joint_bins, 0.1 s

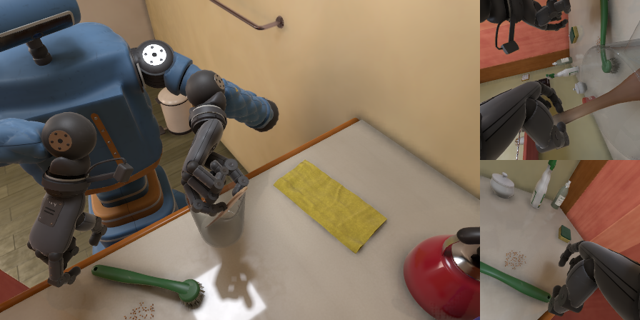R joints 127 -2 -99 76 -95 106 -61, 571 12 109, 0 1 -100, 69 -73 -1, 24, tips 17 19 108, 26 74 109, 6 44 75, -13 40 67. L joints 69 46 -25 122 42 -73 -35, 631 271 198, 84 34 -42, -43 89 -15, 9, tips 17 -26 109, 25 -59 110, 6 -45 64, -14 -43 56. Torso joints 232. Camera 897 199 602, -64 22 -74, 38 92 -5

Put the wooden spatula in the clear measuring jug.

128 128 128 128 128 128 128 63 128 128 128 128 128 128 128 128 128 128 128 128 128 128 128 128 128 128 128 0 128 128 128 128 128 128 128 128 128 128 128 128 128
